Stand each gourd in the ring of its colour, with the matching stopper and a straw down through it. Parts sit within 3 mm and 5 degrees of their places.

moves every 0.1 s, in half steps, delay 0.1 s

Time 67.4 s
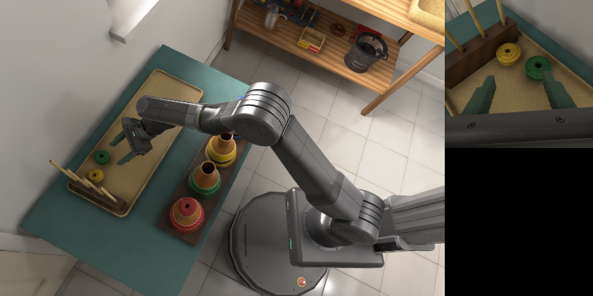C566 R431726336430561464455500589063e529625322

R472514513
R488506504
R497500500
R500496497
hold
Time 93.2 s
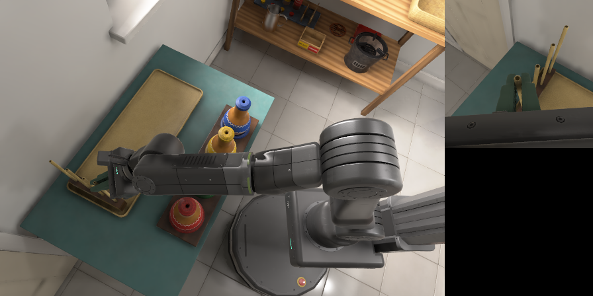C566 R437676295424564484477497597007e559587285

R539474531500504500500
R561470547500506500500
R576466558500510500500
R584466565499512498500
R585468567499512498500
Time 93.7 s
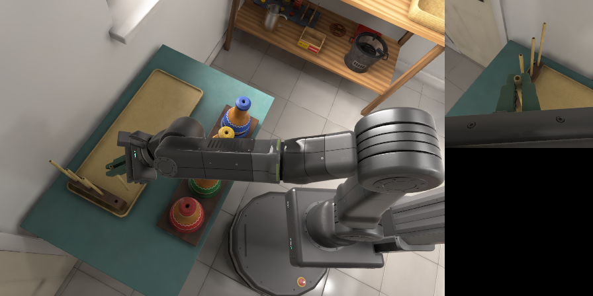C566 R452668306423563489483497599007e574580288

R583468568500512500500
R585468570500512500500
R585466570499514498500
R585466570499516498500
R583466571502520499500
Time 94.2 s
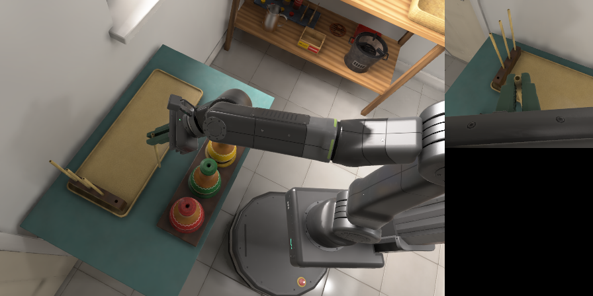C566 R477658327423564498497499600007e594574288

R581466572502522499500
R580466573499526498500
R578464577499532498500
R579464579500534500500
R579464579500534500500
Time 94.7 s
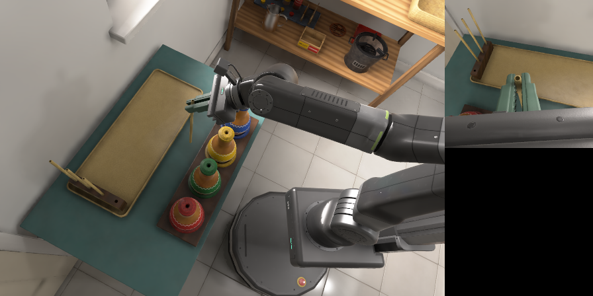C566 R497649345425564516520499598007e609573283

R580466578500532500500
R581468575500526500500
R582470574499522498500
R584472573499518498500
R579478566502514499500
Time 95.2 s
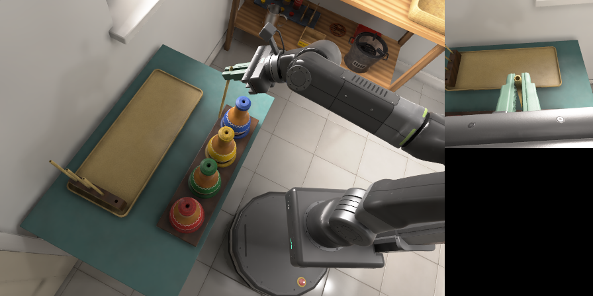C566 R520641366431564533543501590007e616573278

R570484556502510499500
R553490543500508500500
R537498530500506500500
R520502518
R507502507
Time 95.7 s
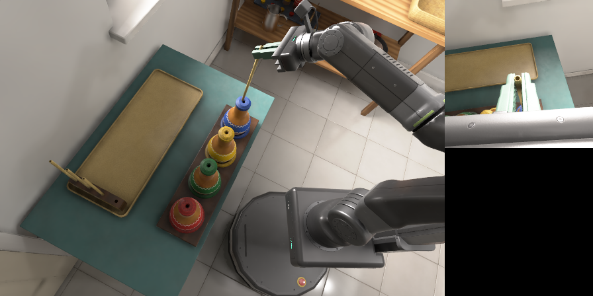C566 R535638378433564538550500587007e616573277

hold
hold
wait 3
R498500497
hold
hold
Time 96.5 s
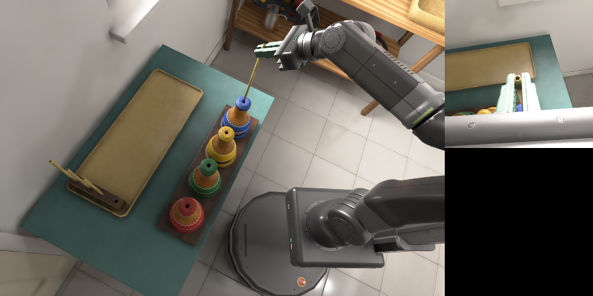C566 R535639378434564538550500587007e615573277

hold
R500502497
R500506497
R500508497
R499510498
R499512498
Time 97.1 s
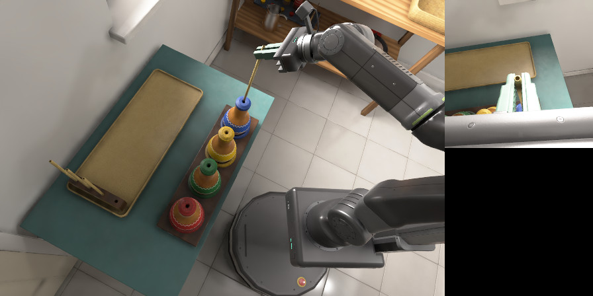C566 R535640378433564538550500587007e615573277

R500512497
R500510497
R499510498
R499508498
hold
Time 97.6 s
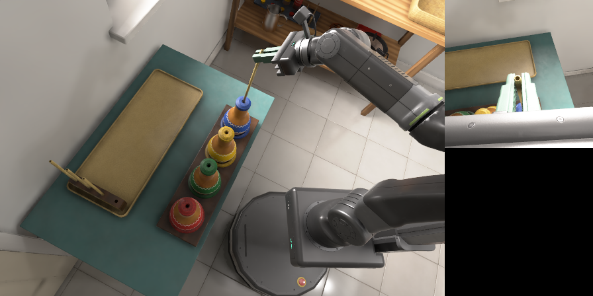C566 R535643378434564538550500587007e615573278

hold
hold
R500520500
R500544500
R499568498
R499582498
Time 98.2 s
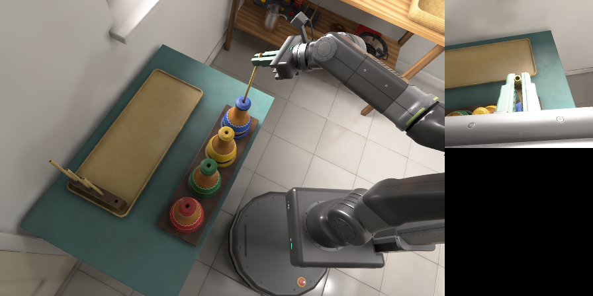C566 R535650378433564538550500587007e612573281

R500590500
R502592499
R500588497
R500580497
R502566499
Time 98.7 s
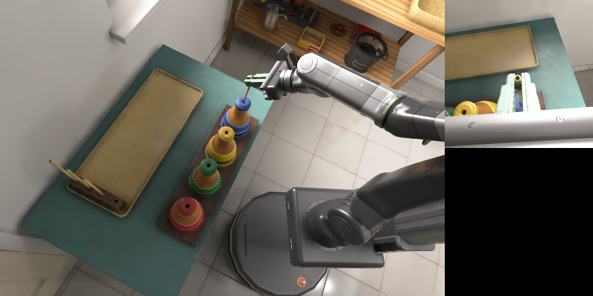C566 R535674378433564538550500587007e604574294

R500554497
R500536497
R500522497
R500510497
hold
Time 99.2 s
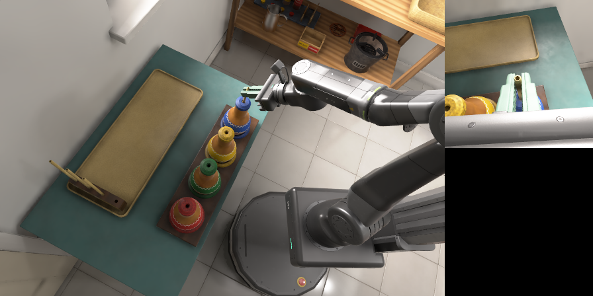C566 R535686378434564538550500587007e600575301

hold
hold
R499500498500500500525
hold
hold
R502498499
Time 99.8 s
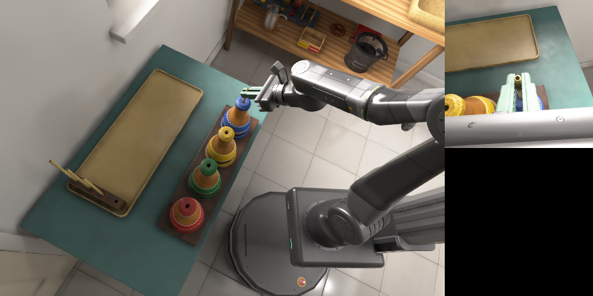C566 R535686378434564538550500587026e600575301

hold
hold
R493494500
R482482506
R463472510500498500500
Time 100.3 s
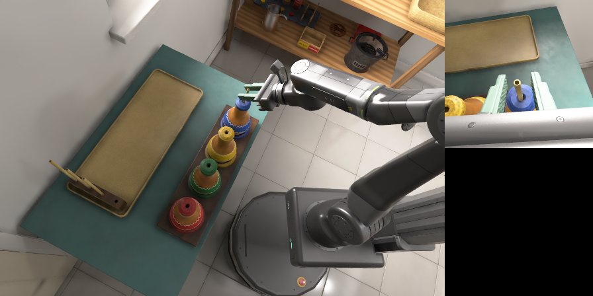C566 R532683379433564538550500587032e599575301

R440464506500494500500
R423468489501488502500
R413476464503484500500
R410484446503482500500
R413488434502480503500
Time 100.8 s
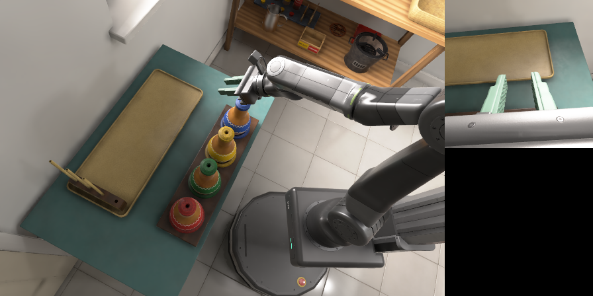C566 R512677374429564531539499592032e594576300

R419492428502478503500
R418492423501478502500
R420492422501478502500
R422492423500478503500
R424490422500480503500
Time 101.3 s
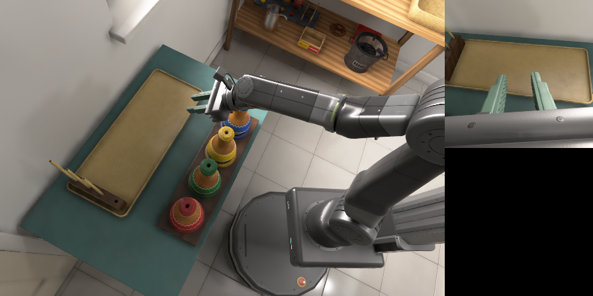C566 R490676354424562517520499598032e588577297

R424490422501480502500
R426492420501480502500
R424492422501480502500
R424492422500480503500
R424494422500482503500
